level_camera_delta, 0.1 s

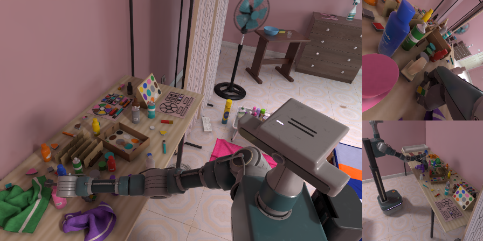R -300 974 678, 14 99 -3, 22 0 98, 8, tips 16 31 123, 16 64 124, 7 44 71, -10 40 63, -21 39 57. Base. Camera 988, 5 61 79, 100 -9 0

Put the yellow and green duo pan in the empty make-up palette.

R500500500500500500498t500501500i499499500m500500498r500501497l500500498 B500500500
